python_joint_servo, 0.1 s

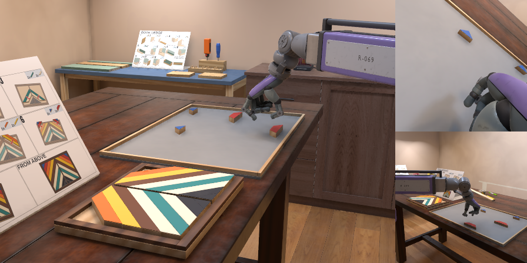R joints 44 90 36 16 -71 -40, 490 -351 54, -21 3 -98, 97 -11 -21, 22, tips 16 20 106, 17 77 106, 6 36 86, -8 32 78, -18 32 70. Torso joints 680. Base. Camera 227 983 392, 32 -91 -27, -94 -33 1
arm.servo_j([0.769, 1.578, 0.036, 0.276, -1.238, -0.696])
arm.gripper.move(0.022)
arm.move_thumb(0.016, 0.020, 0.106)
arm.move_index(0.017, 0.077, 0.106)
arm.move_middle(0.006, 0.036, 0.086)
arm.move_ring(-0.008, 0.032, 0.078)
arm.move_little(-0.018, 0.032, 0.070)
torso.move(0.680)
base.move(0.000, 0.000, 0.000)

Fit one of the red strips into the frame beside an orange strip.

arm.servo_j([0.851, 1.556, 0.050, 0.326, -1.258, -0.849])
arm.move_thumb(0.017, 0.019, 0.106)
arm.move_ring(-0.008, 0.031, 0.077)
arm.move_little(-0.018, 0.032, 0.071)
